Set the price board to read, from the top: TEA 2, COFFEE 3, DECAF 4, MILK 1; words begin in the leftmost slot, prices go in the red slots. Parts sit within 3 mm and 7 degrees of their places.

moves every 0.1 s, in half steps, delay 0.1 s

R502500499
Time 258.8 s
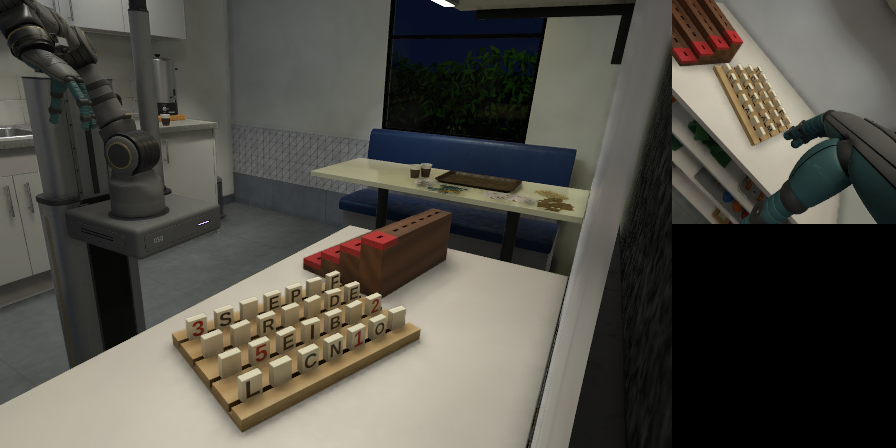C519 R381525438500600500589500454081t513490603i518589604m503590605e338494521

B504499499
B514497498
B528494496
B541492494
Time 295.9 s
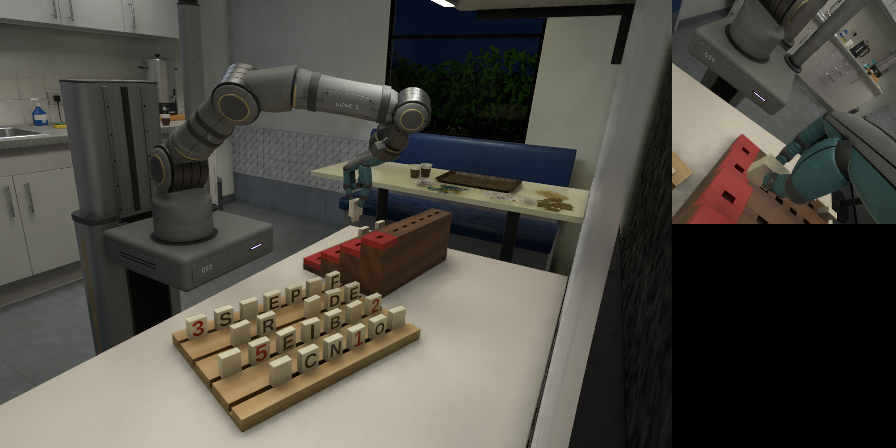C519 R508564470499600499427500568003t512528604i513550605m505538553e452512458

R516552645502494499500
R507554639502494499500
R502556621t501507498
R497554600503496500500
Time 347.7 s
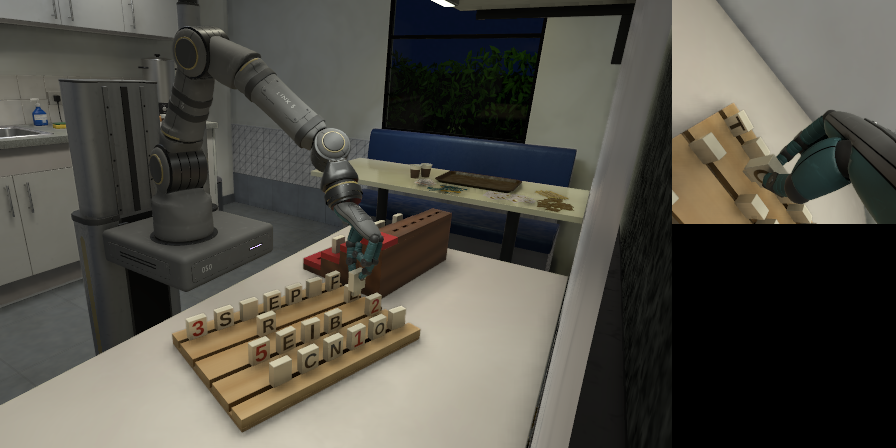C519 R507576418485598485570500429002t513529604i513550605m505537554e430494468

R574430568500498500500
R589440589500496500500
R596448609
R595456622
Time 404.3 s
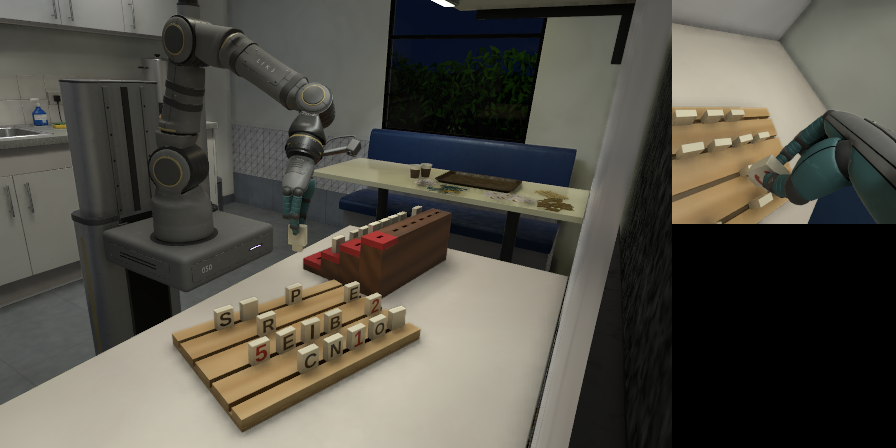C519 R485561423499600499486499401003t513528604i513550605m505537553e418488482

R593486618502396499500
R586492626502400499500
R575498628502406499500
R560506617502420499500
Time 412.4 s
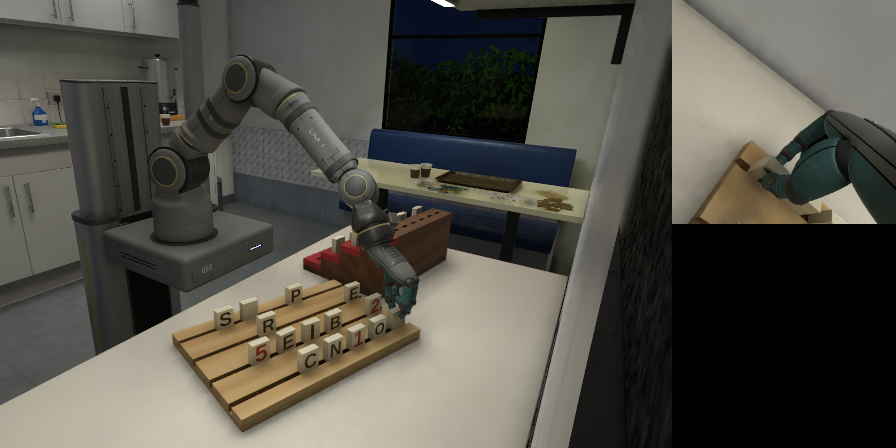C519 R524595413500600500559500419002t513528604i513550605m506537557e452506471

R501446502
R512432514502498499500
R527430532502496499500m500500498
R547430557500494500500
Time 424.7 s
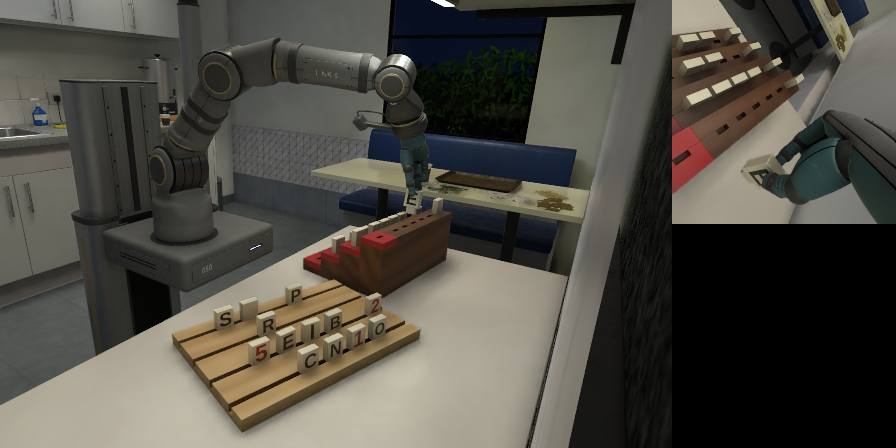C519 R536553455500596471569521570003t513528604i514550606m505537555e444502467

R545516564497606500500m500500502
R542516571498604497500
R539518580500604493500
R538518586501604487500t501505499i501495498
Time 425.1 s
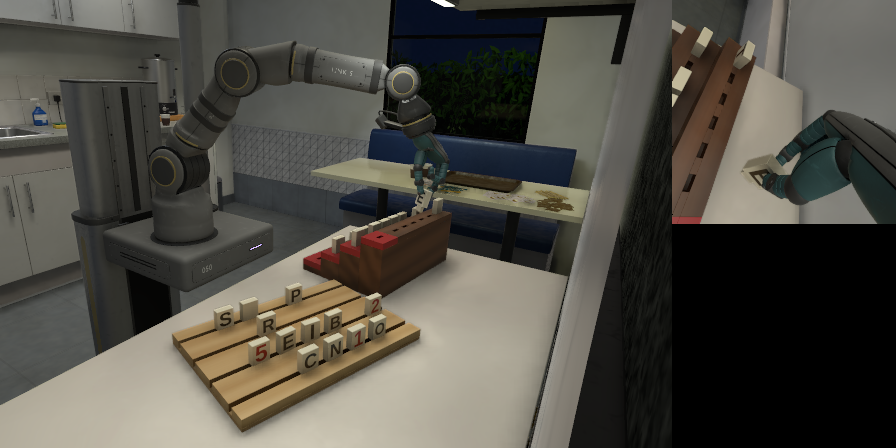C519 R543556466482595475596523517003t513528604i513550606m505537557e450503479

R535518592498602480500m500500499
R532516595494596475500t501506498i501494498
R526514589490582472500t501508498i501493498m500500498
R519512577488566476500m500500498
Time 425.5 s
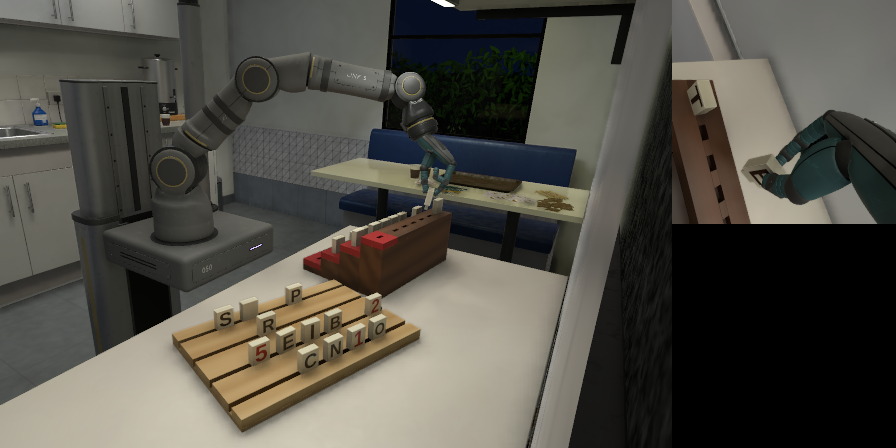C519 R549559482481597485591512461003t513528604i514549605m506537557e455508493

R511508558489548481500m500500498
R506506540492532486500t500507498m500500498
R503502522
hold
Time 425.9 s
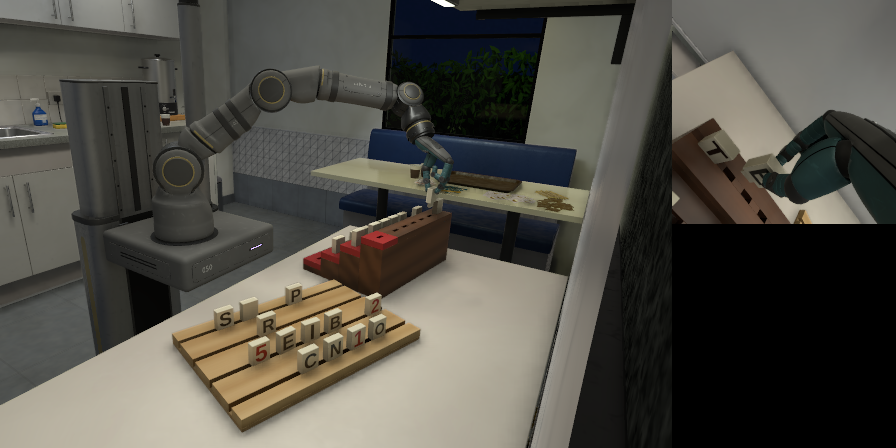C519 R551561492487598484578500437002t513528604i514550605m506537554e458512500

R498500501500502500500t501505498i501494498
R499500498t501505499
Rm500500501
Rt500507498
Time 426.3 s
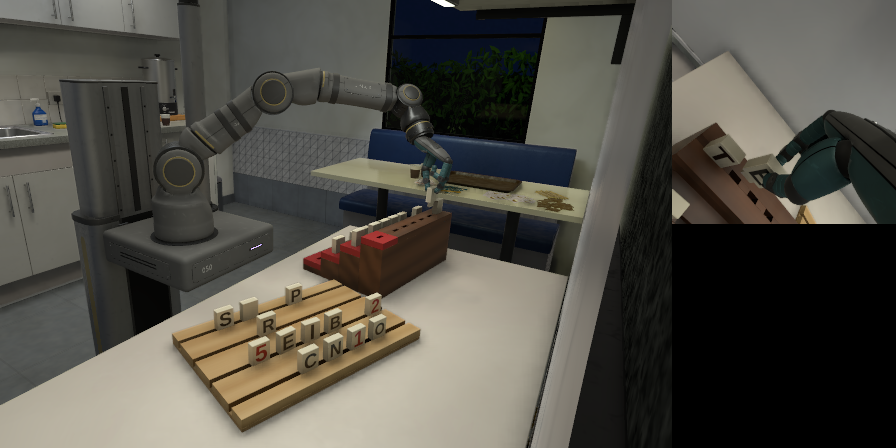C519 R551561493487598483577499436003t513528604i514549605m506537554e458513501

R499502498i500494498
R498516497502496499500t500506498
R498532497502494499500
R498532497
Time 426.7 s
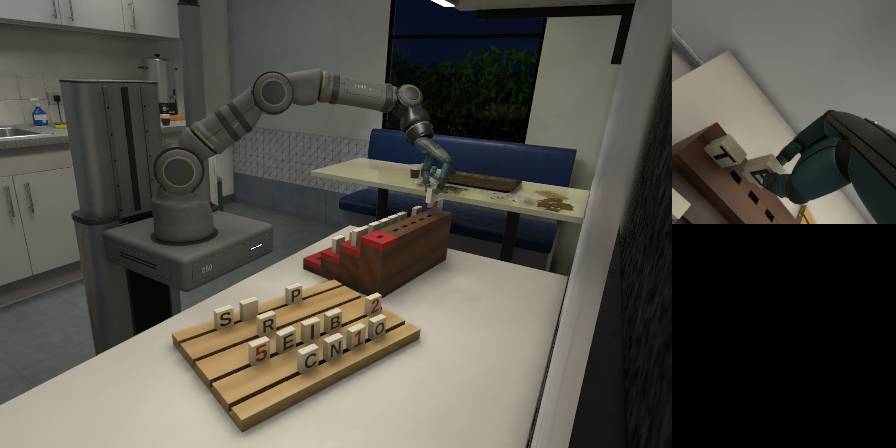C519 R551562493488598484577499436003t513528604i513549605m506537555e458512500

R499526496t501507498i501493498m500500499
R500516497
R500514497t501508498
R499508498
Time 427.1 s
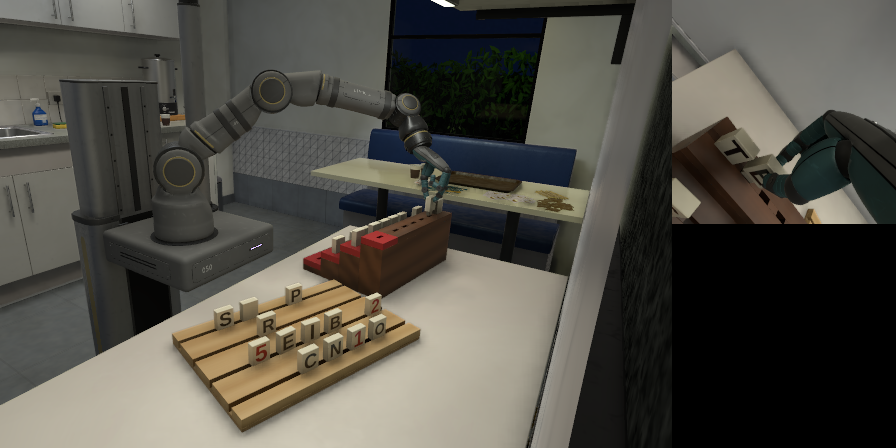C519 R551567492488598484578499438003t513528604i513549605m506537554e458512500

Rt501507498
Rt501506498
Rt501505499i501494499
Ri501495499m500500501
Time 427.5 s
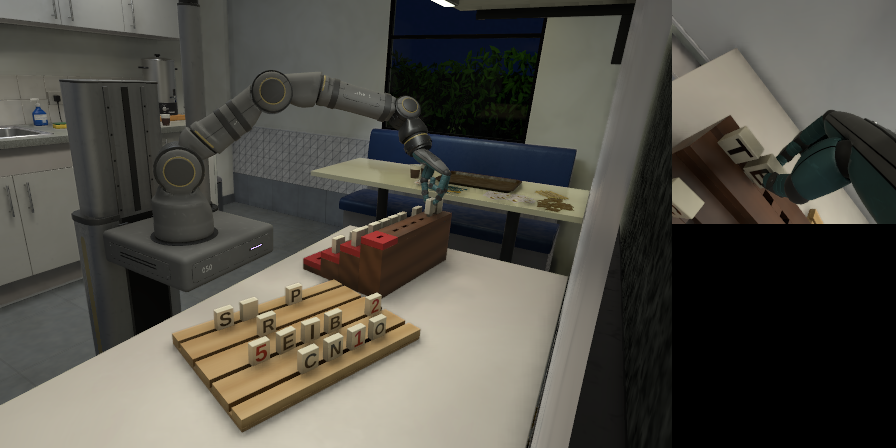C519 R551568493488598484578499438003t513528604i513549605m506537554e458512501

Rt501504499
Rt500503499i500496498m500500502
Rt500502499i500497499m500500502
R499500496i500498499m500500503
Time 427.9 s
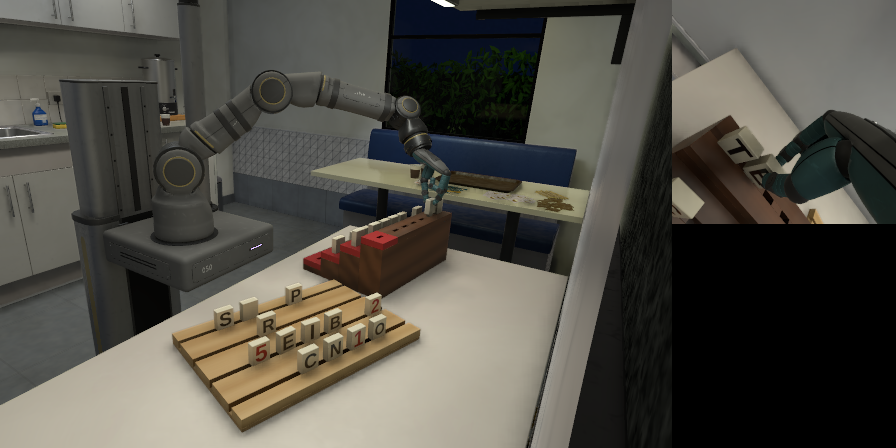C519 R551568493488598484578499438003t513527604i513549605m506537555e458512501

hold
Rt500505499i501496499
R499498498t500507498i501494498
Rt500508498i501492498m500500498
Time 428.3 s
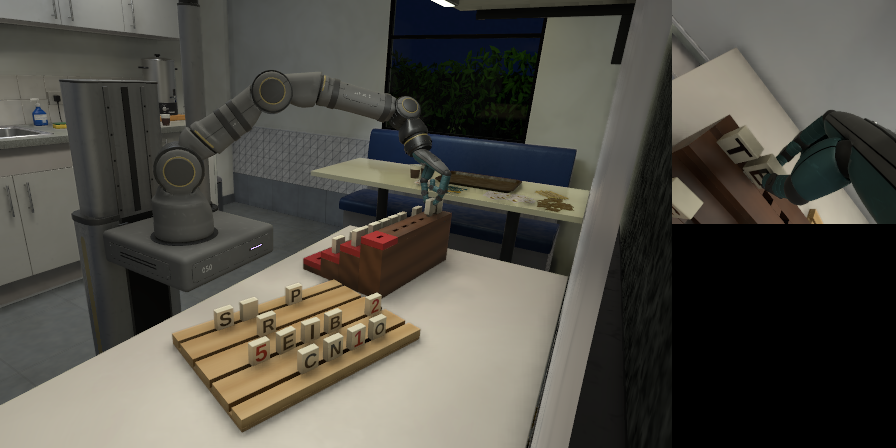C519 R551568492488598484578499438003t513528604i513550605m506537557e458512500

hold
R499502498t500507498i501493498
R499508498t500506499i501494498m500500498
R498510497t500504499i501495498
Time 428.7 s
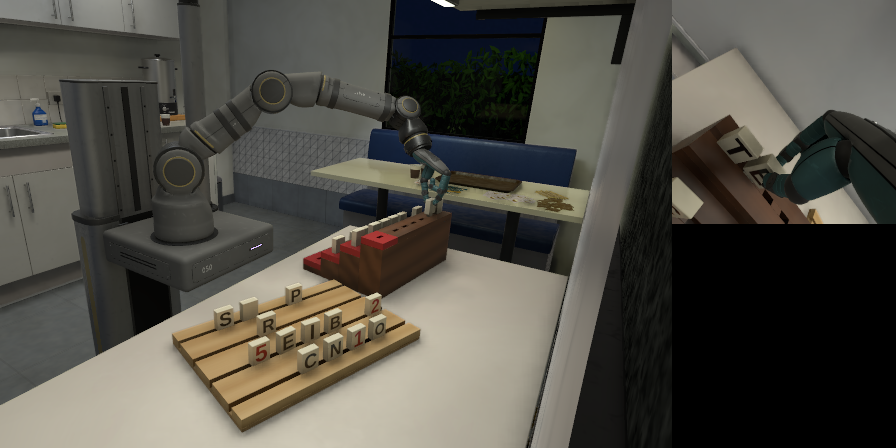C519 R551568492488598484578499438002t513528604i513549606m506537556e458512501

R499508498t500503499i500497499m499500500
Rt500502500i500498500m500500501
Rt500501500i500500501
Rt500499500i500501500
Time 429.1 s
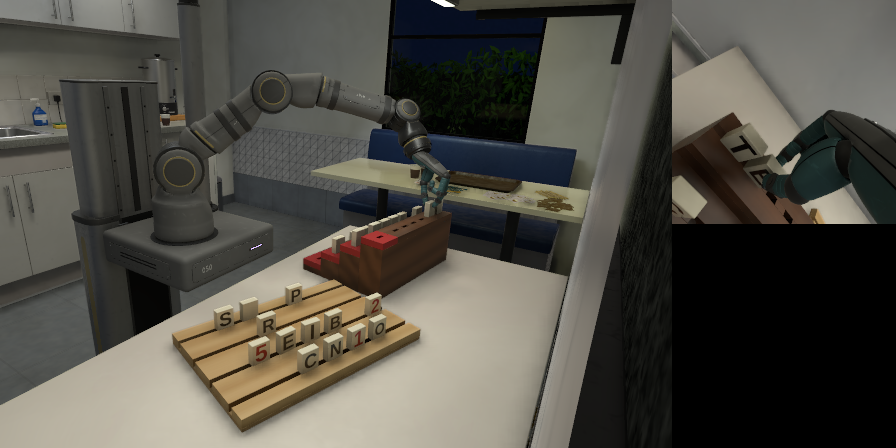C519 R551570492488598484578499438004t513527605i513550606m505537555e458512501

Ri500501499
Rt500498499i500502499
Rt500497500i499503500
Rt500496500i499504500
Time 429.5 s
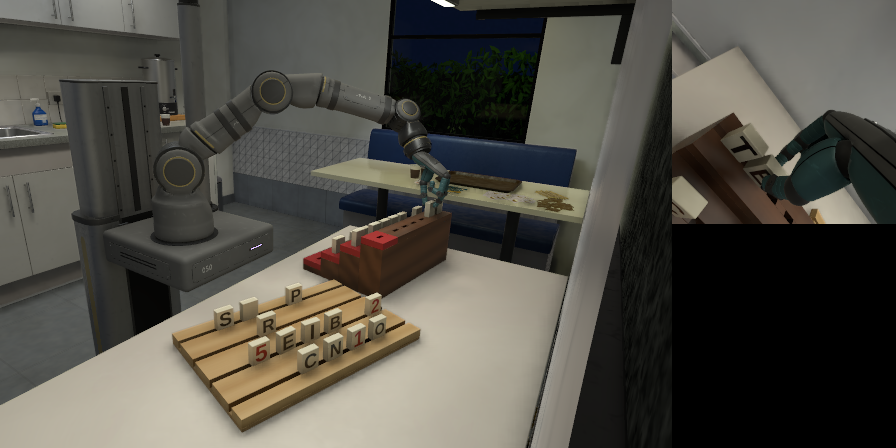C519 R551570492488598484578499438007t513525604i513552605m506537556e458512501

Rt500498500i500504500m500500502
Rm500501503
Ri500501500
R499490498m499500502
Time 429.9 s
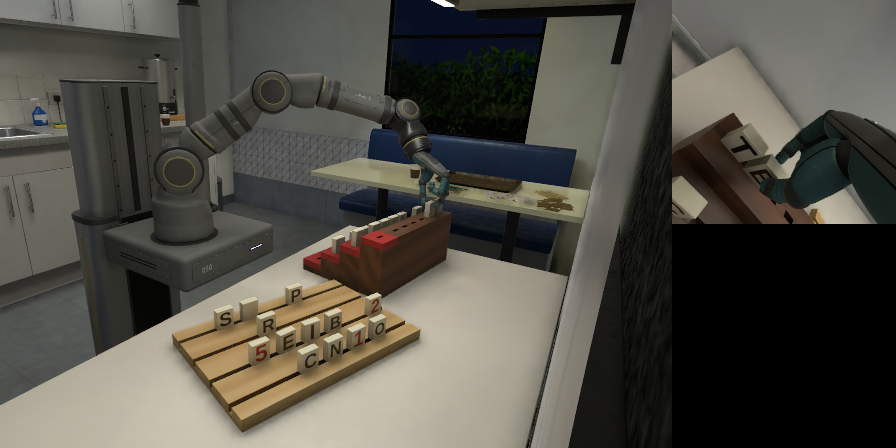C519 R551570492488598484578499438011t513524604i513556605m506538558e458512501

R498472497m499500502
R501458494502494499500
R504454488502482499500m500500502
R507456478504464499500
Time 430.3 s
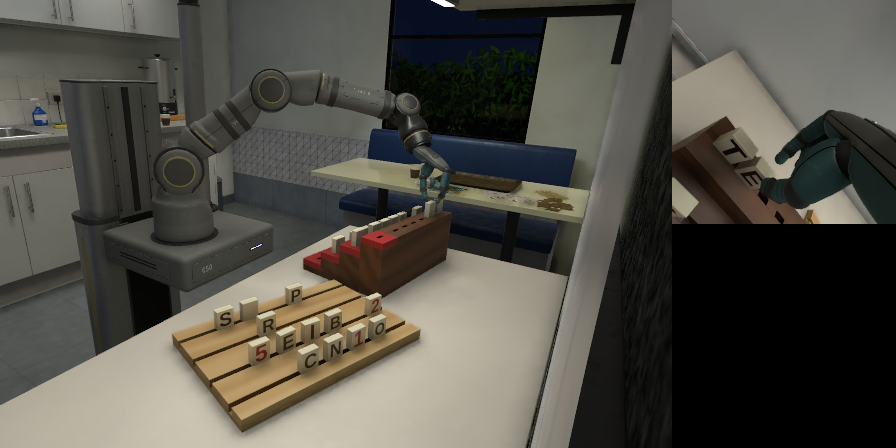C519 R552564492489598484580499440011t513524604i513556605m505538560e457511499

R509462467507446503500
R507466458508428504500m500500501
R504470451509414506500
R497474446507404507500m500499501
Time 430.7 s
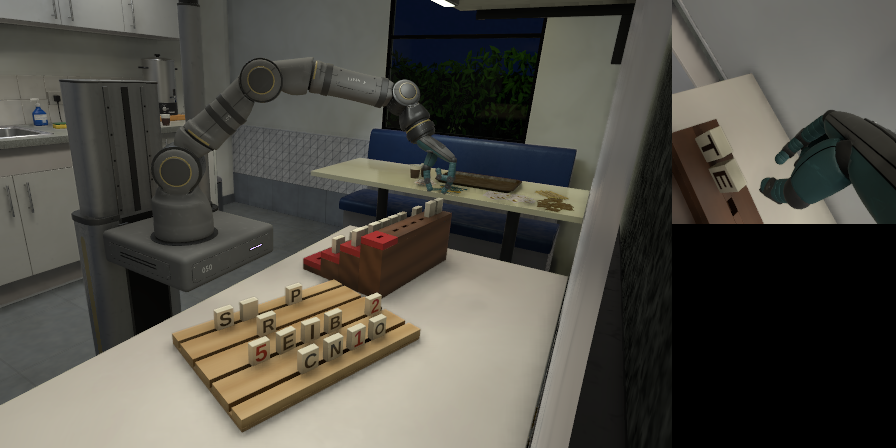C519 R553559486492598484596503474010t513524604i513556605m505538561e452505490

R488476445507400507500
R477480443506398508500
R468482440506398508500m500500501
R459486434504396509500
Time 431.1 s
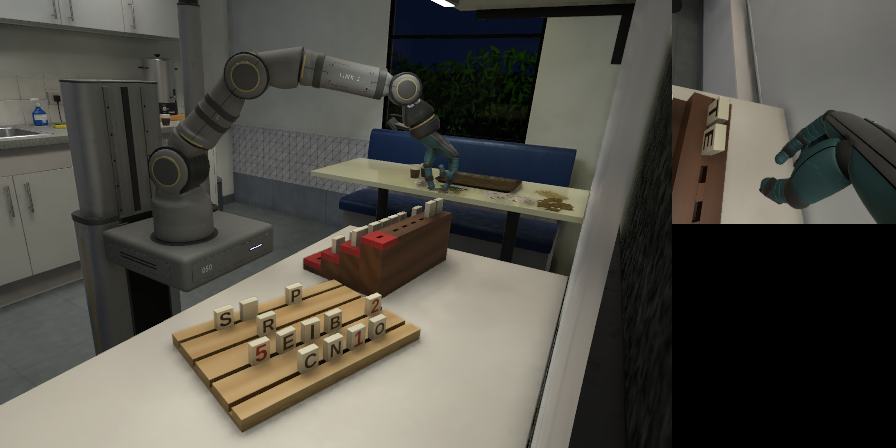C519 R550555477497599484595508531010t513524604i513556605m505537562e450503475

R451492430504396512500
R443496425501396512500
R437502420499398513500
R429510413496398512500
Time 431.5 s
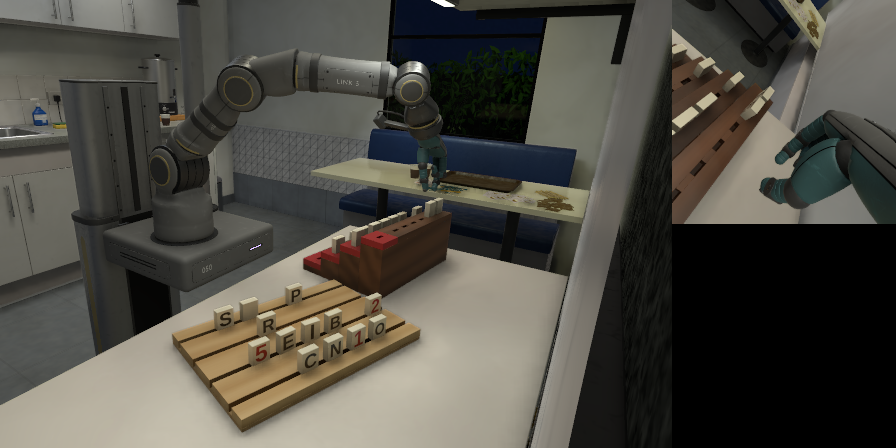C519 R542554465501599484560513579010t513524604i513556605m505537563e451509463

R425520406496398512500
R423530400494396512500
R420542393492396510500
R420558390490398510500
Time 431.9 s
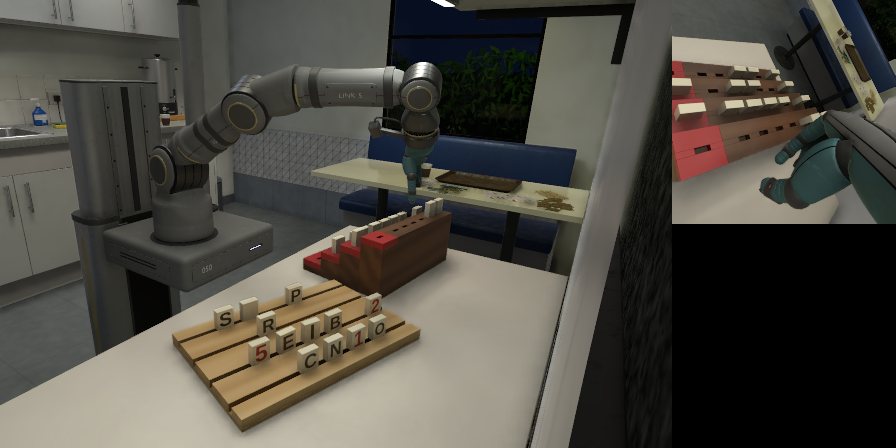C519 R530558449506598482504518598010t513524604i513556605m505537563e456519456

R421576387490402510500
R429600396489412508500
R440628408490424507500
R454636427491440504500
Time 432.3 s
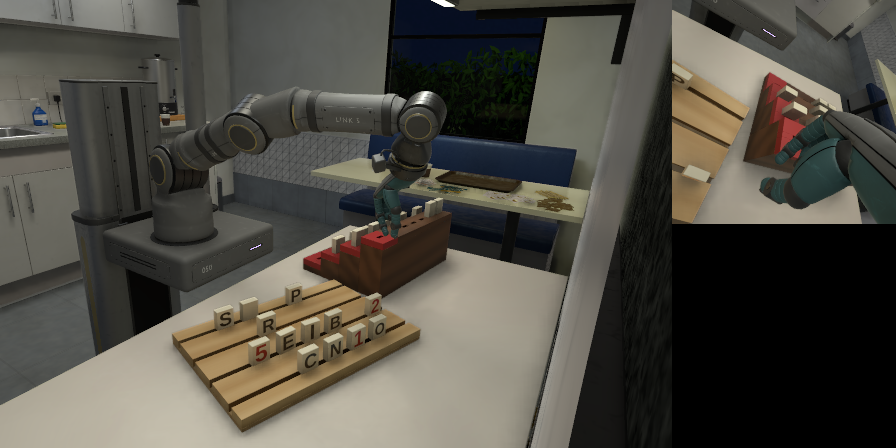C519 R518573431513597481454523586010t513524604i513556605m505537563e456525450

R468620447494458502500
R481582469496474501500
R490542485498488501500
R497516495
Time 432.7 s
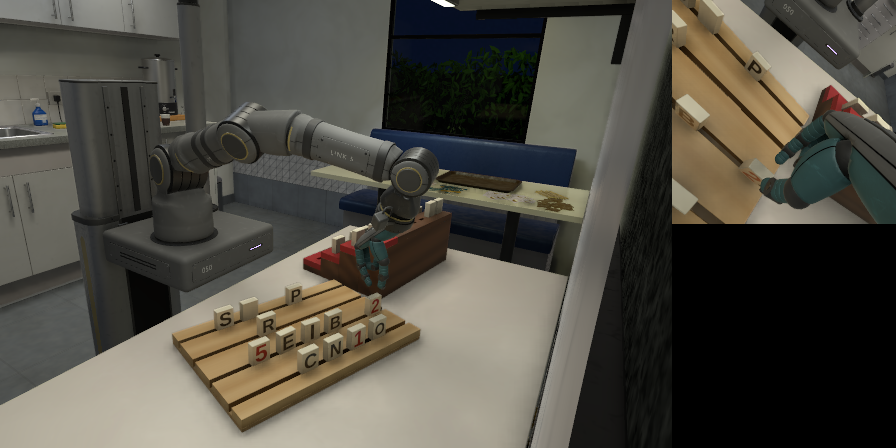C519 R514590424516597482438524574010t513524604i513556605m505537563e455528447

hold
hold
hold
R500512500
R497526500
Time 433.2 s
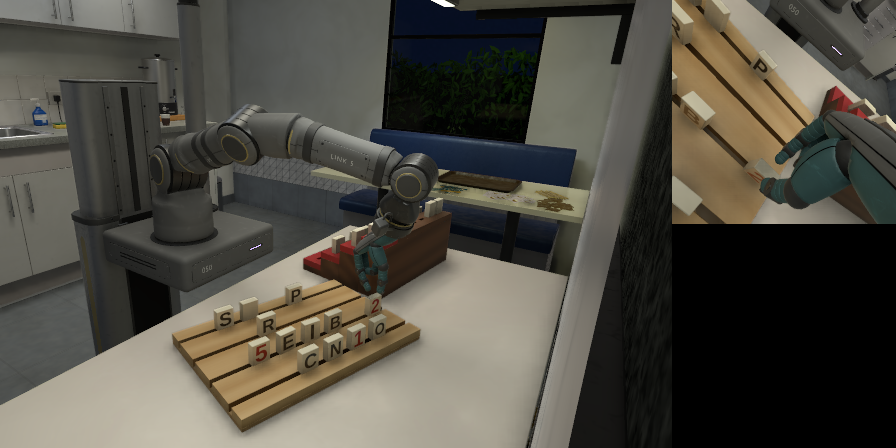C519 R514591424516597482437524574010t513524604i513556605m505537563e455529447

R497534500
R497528500t500502500i500497500
R500518500t500504500i500495500
Ri500495500
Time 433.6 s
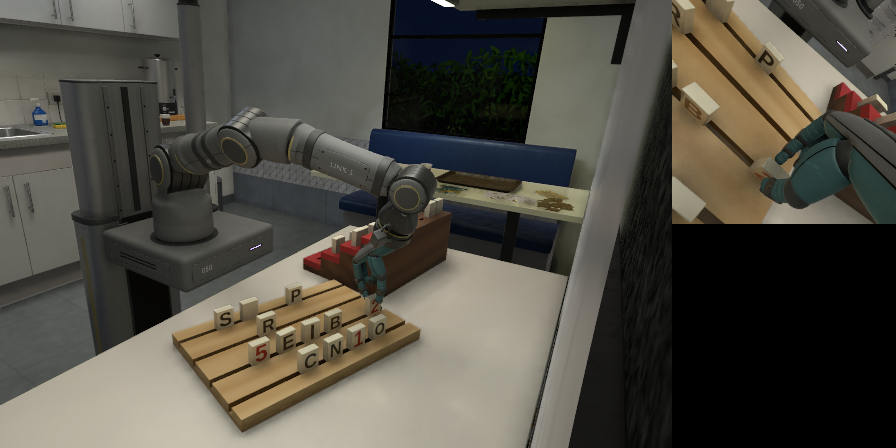C519 R514596424515597482437524574008t513525604i513554605m505537563e455530446

Rt500503500
Ri500496499m500500499
Rt500506498i501492497m500500497
Rt500507498
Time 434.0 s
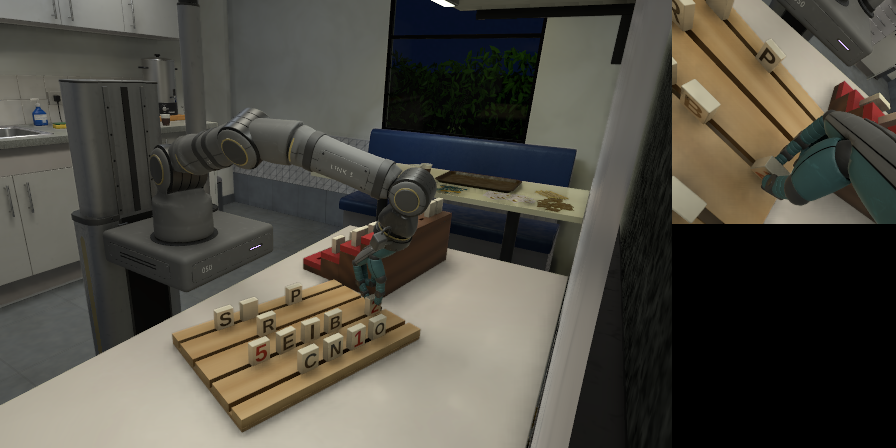C519 R514596424515597482437524574004t513527604i513550605m505537562e455530446

Rt501508498i501492498m500500497
R499498498i501493498m500500497
R499494498
R499486498m500500497
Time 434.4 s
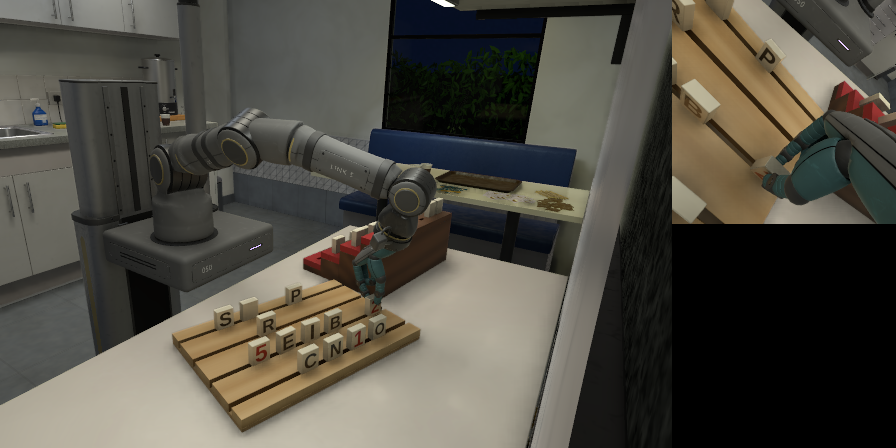C519 R514596424515597482437524574003t513528604i513550605m505537558e455530446

R500470500
R500452500500502500500
R502434506500512500500m500500498
R503424515500526500500
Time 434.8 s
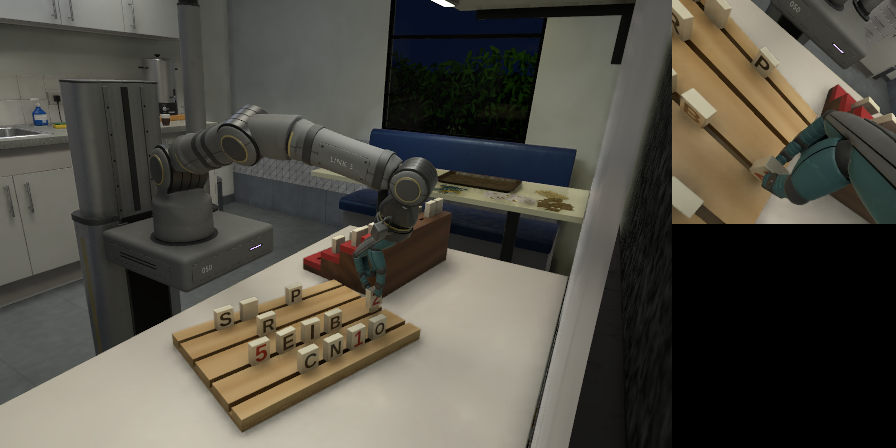C519 R514589424515597481439524575003t513528604i513549605m505537556e455528447

R507414527501546502500
R510410535503564500500m500500498
R515408543504582502500
R518410546503594500500
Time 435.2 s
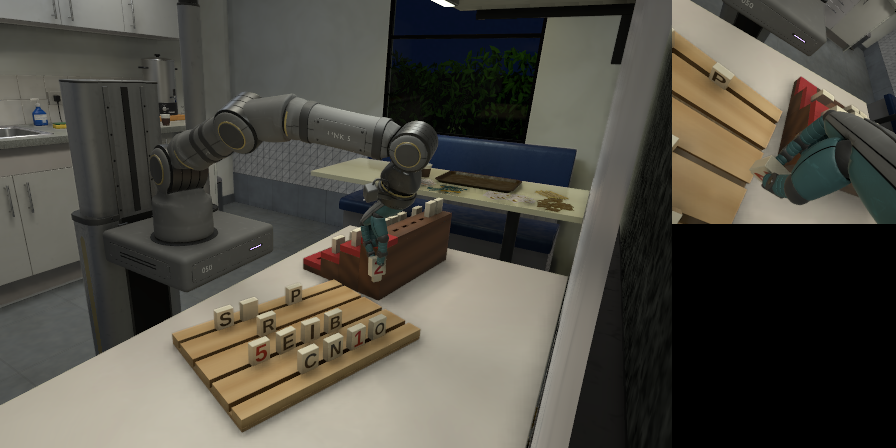C519 R515575429508597478466523591003t513528604i513550605m506537554e452522449

R522416548506600501500
R522424546504604499500
R524438542506604498500
R525452539504604499500
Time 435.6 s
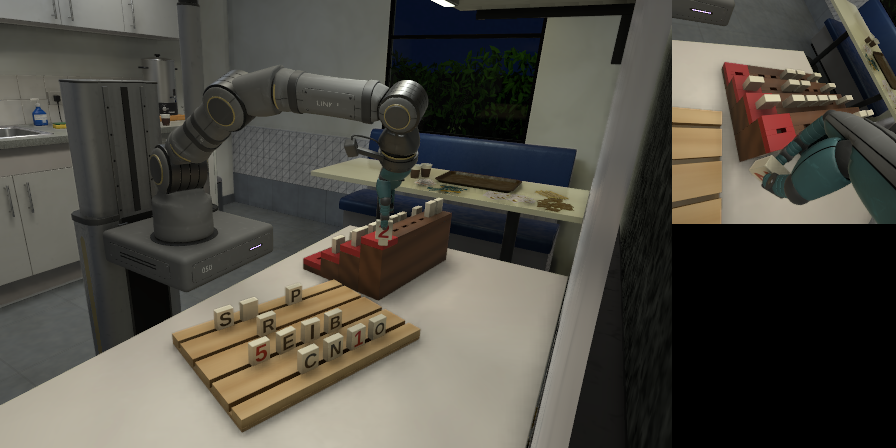C519 R519561437495598479523522595003t513528604i513550605m506537553e447512452

R521468534506602498500
R522480531503602498500
R518490526503604498500
R516496523502604496500
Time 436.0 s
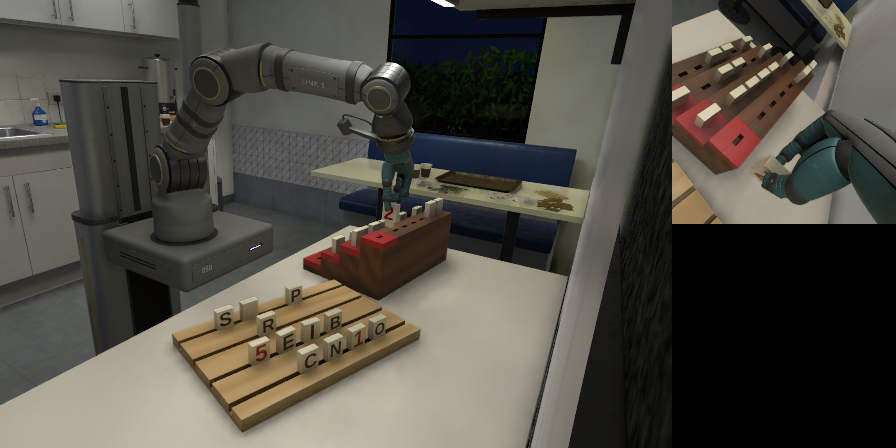C519 R522557443485598487573520565003t513528604i513550605m506537553e440502459

R510500522502604496500
R505504518501602494500
R498508518501602494500
R494510519501602494500
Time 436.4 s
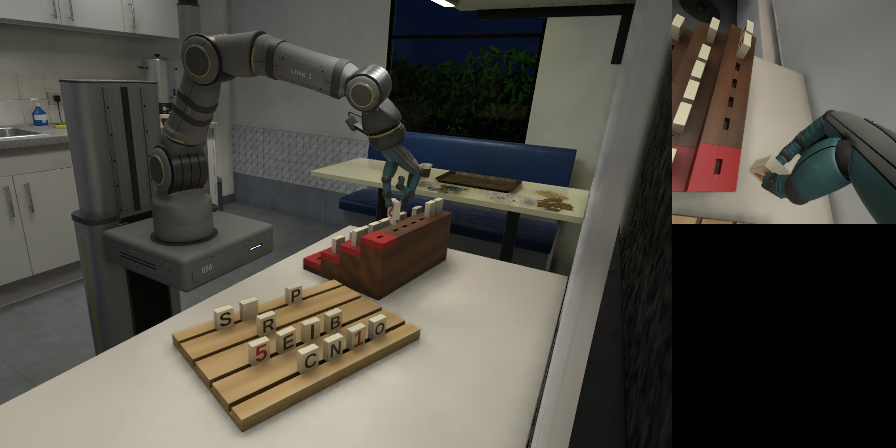C519 R524558447483599498598517512003t513528604i513550605m506537553e434495468

R488512521501600494500
R483512521499596496500
R480510521499584496500
R479508519499570498500
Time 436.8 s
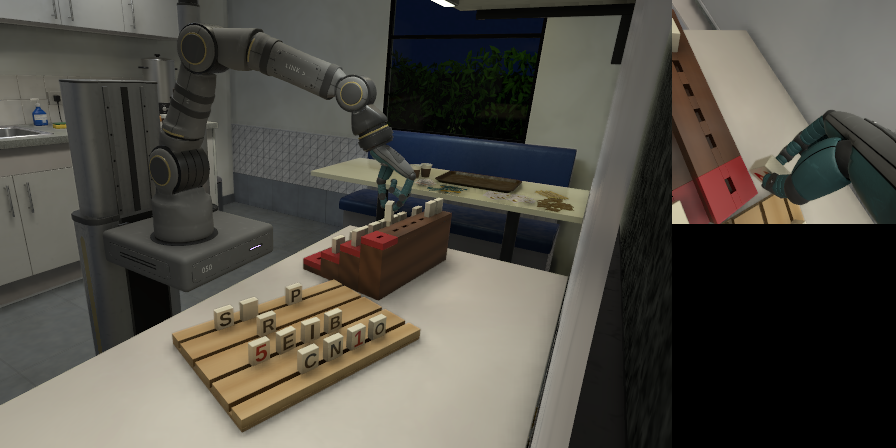C519 R521560451487599506590515458003t513528604i513550605m506537553e429492477

R481506515500552497500
R485506510499536498500
hold
R497500502500508500500
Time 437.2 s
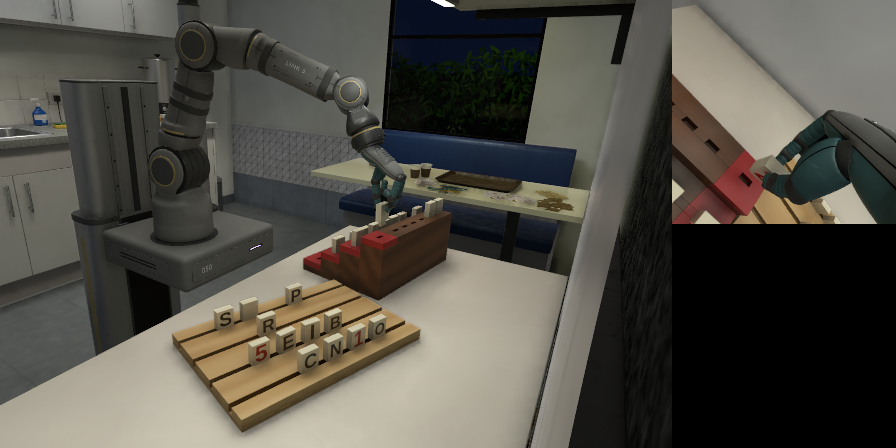C519 R519561453490599509577513437003t513528604i513550605m506537553e428491480

hold
hold
hold
R500520497509506509500
R501538494515512514500
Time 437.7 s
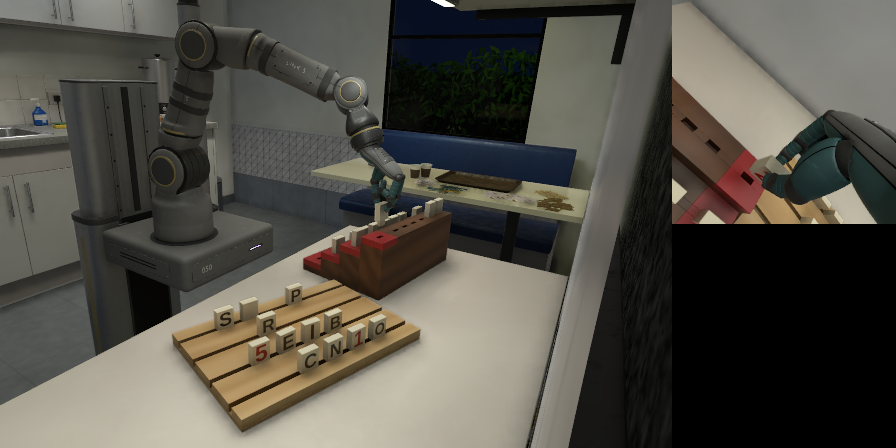C519 R519561454490599509576514436003t513528604i513550605m506537553e428491480

R503542493515512514500
R502530496509506509500
R500516497
R499512498
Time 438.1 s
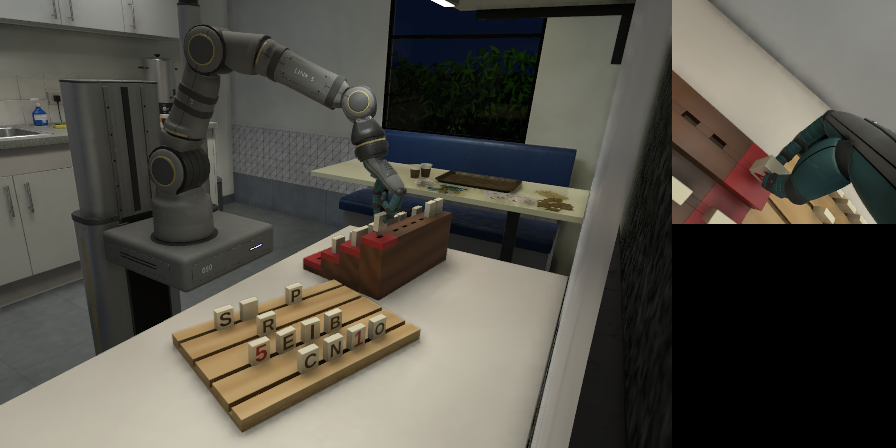C519 R519567453484597517571523434003t513528604i513549605m506537553e433493478

R499510498
hold
hold
hold
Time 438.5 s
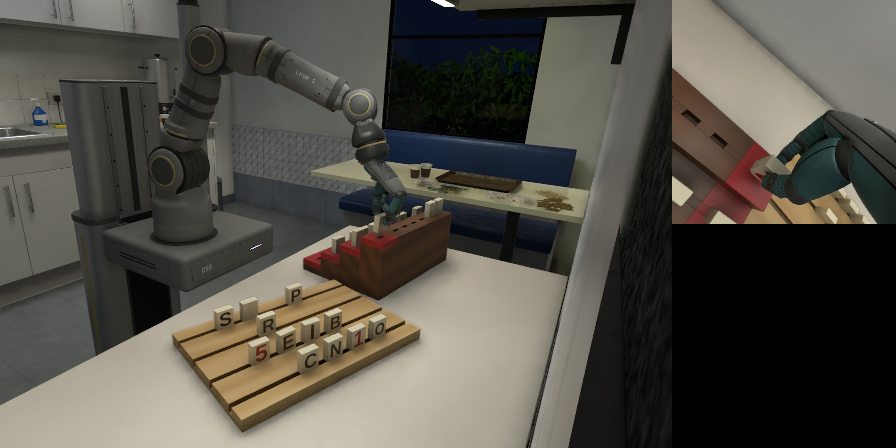C519 R519568453484597517571523434003t513528604i513549605m506537553e433493478

R499496498
R497486500
R497484500
hold
hold
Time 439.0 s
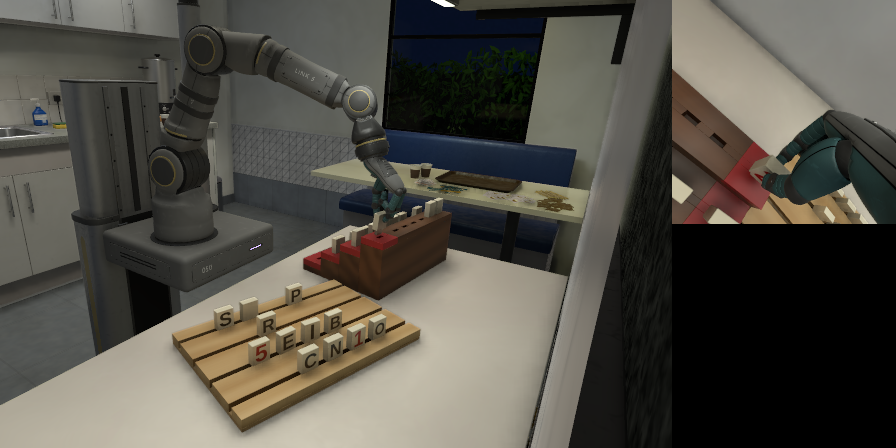C519 R519566453483597517571524434003t513528604i513549605m506537553e432493478

hold
hold
R500502500494492492500
R500504500488486486500
R498508501488486486500
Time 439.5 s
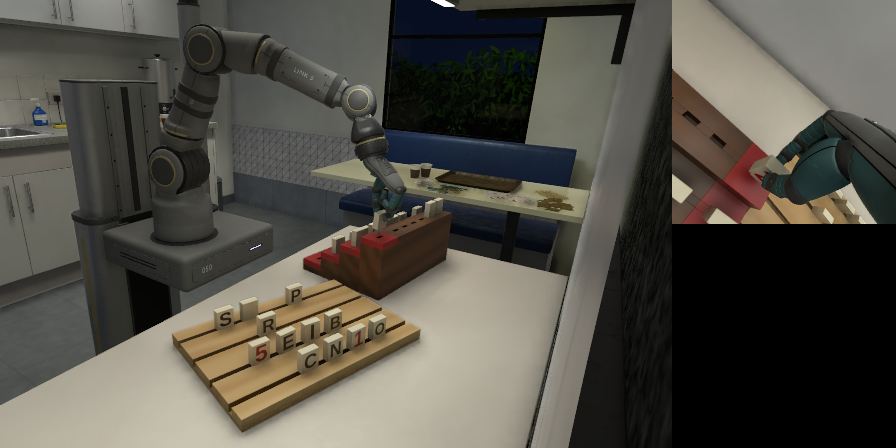C519 R519566453486598514574519436003t513528604i513549605m506537553e431492479

R497510500
R499512498i501494498m500501499
R500512497499500498500
hold
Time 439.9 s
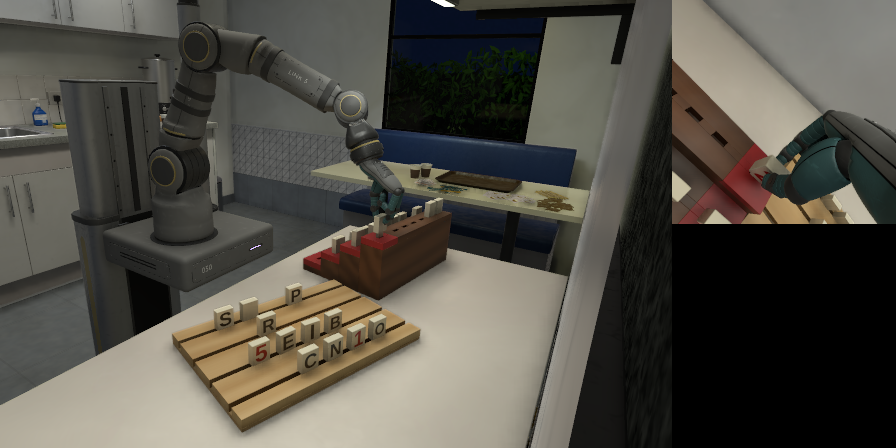C519 R519568453489599510577515438003t513528604i513549605m506538553e430491479

hold
hold
hold
R499506498
R499510498
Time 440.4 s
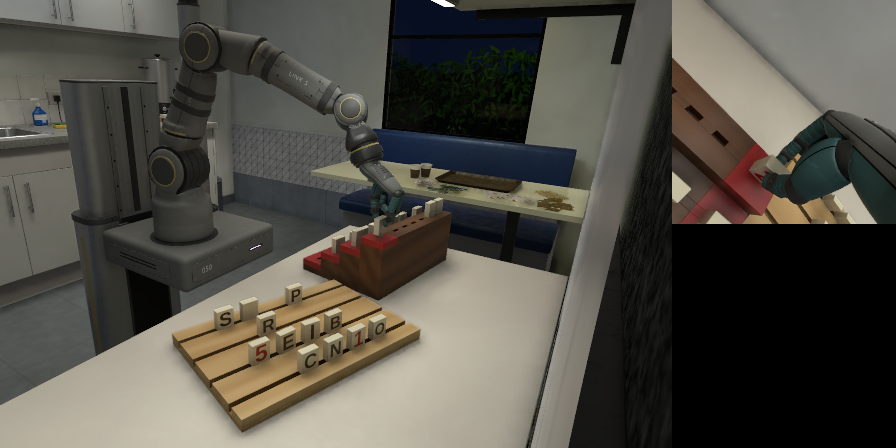C519 R519569453490599510577514438003t513528604i513549605m506538552e430492479

R499512498
Rt501506498i501496499
Rt500502500i500499500
Rt500499500i500501500
